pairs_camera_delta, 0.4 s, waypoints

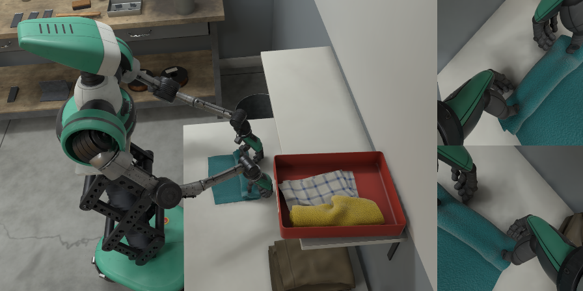R 154 184 1761, -25 64 73, 94 -3 35, 38, tips 15 20 124, 21 73 125, 4 73 125, -13 74 122, -28 76 109. L 131 62 1871, -24 69 68, -96 -27 -7, 38, tips 15 -20 124, 21 -73 126, 4 -74 125, -13 -74 121, -28 -76 109. Base. Camera 2241, -6 -67 -74

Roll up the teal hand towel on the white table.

R: position x=-3 y=+1 z=+1 rotation rx=-0.3 ry=-0.2 rz=+0.1 grip=-8 thumb thumb_x=+0 thumb_y=+5 thumb_z=+0 index index_x=+0 index_y=-4 index_z=+0 middle middle_x=+0 middle_y=-5 middle_z=+0 ring ring_x=+0 ring_y=-5 ring_z=+0 little little_x=+0 little_y=-5 little_z=+0 | L: position x=-2 y=+0 z=+1 rotation rx=+0.2 ry=+0.0 rz=+0.7 grip=-8 thumb thumb_x=+0 thumb_y=-4 thumb_z=+0 index index_x=+0 index_y=+5 index_z=+0 middle middle_x=+0 middle_y=+4 middle_z=+0 ring ring_x=+0 ring_y=+5 ring_z=+0 little little_x=+0 little_y=+5 little_z=+0 | base forward=+0 left=+0 turn_left=+0.0
